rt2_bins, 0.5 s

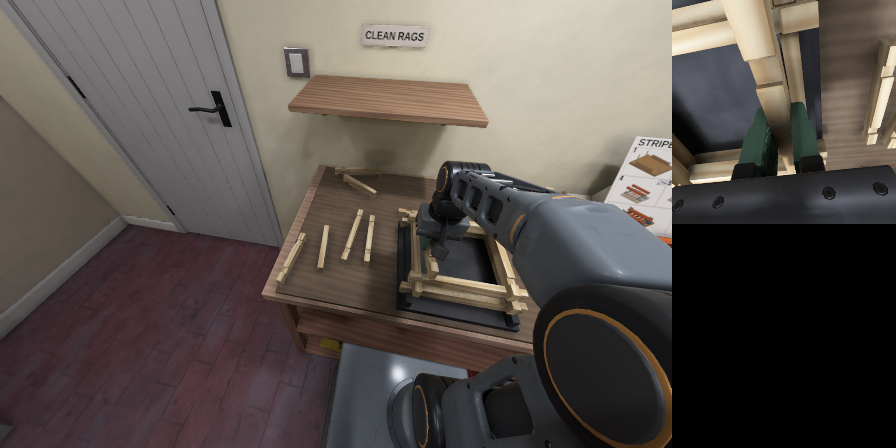R 393 21 957, 0 0 -100, -1 100 0, 16. Base. Camera 18 182 1398, 66 13 -74, 20 -98 0

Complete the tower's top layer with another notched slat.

0 128 128 125 127 122 127 255 128 128 128
